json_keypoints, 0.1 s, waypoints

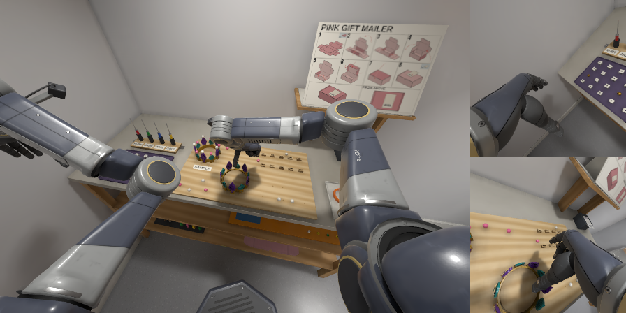R 553 -170 125, 4 -2 -100, 45 -89 4, 70, tips 15 -12 123, 15 104 124, 6 43 75, -9 40 65, -21 39 59. L 535 404 279, 0 0 -100, -64 -77 0, 96, tips 15 12 123, 21 -106 124, 4 -106 125, -13 -107 122, -28 -104 102. Base. Camera 114 -19 595, 68 -16 -71, -23 -97 0
{"right": {"points": [548.7, -167.0, 245.1, 532.8, -129.7, 123.5, 573.8, -210.0, 126.9], "thumb": [15.4, -11.7, 123.2], "index": [15.4, 104.0, 124.2], "middle": [6.0, 43.2, 75.1], "ring": [-9.5, 40.1, 65.3], "little": [-21.2, 39.0, 59.1]}, "left": {"points": [535.8, 403.6, 399.1, 498.0, 359.7, 279.1, 572.6, 448.5, 279.2], "thumb": [15.1, 12.0, 123.1], "index": [21.1, -105.7, 124.2], "middle": [4.0, -106.2, 125.3], "ring": [-12.5, -106.9, 121.5], "little": [-28.1, -104.4, 102.2]}, "base": [0.0, 0.0, 0.000]}

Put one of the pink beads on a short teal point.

{"right": {"points": [551.2, -169.7, 246.4, 539.5, -141.1, 125.0, 571.9, -205.2, 128.1], "thumb": [14.5, -0.8, 124.2], "index": [15.4, 88.0, 122.2], "middle": [6.1, 43.3, 74.3], "ring": [-9.5, 40.1, 65.5], "little": [-21.1, 39.6, 58.4]}, "left": {"points": [536.0, 404.1, 398.8, 498.2, 360.3, 278.8, 572.8, 449.1, 278.9]}, "base": [0.3, -0.7, 0.000]}
